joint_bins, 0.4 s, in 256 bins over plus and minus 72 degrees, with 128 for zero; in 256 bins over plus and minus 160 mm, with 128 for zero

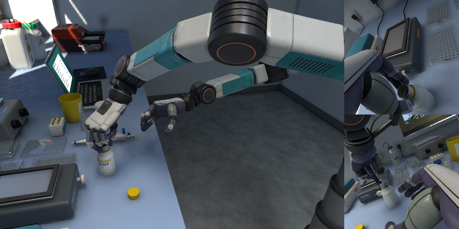R joints 66 1 -82 64 -109 10 -121, 569 303 102, -19 89 -42, 95 27 14, 57, tips 15 11 122, 21 83 123, 4 84 123, -12 84 120, -28 85 105. L joints -67 145 33 65 87 -65 106, 638 449 97, 0 0 -100, -25 -97 0, 22, tips 15 -28 122, 23 -65 123, 7 -65 123, -9 -31 78, -18 -32 70. Torso joints 448. Camera 160 827 509, 48 -73 -48, -84 -55 -1

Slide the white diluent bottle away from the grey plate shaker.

128 128 128 128 128 128 128 157 128 128 128 128 128 128 128 128 128 128 128 128 128 128 128 128 128 128 128 128 128 128 9 129 119 125 127 133 127 127 131 126 128 129 125 129 129 125 128
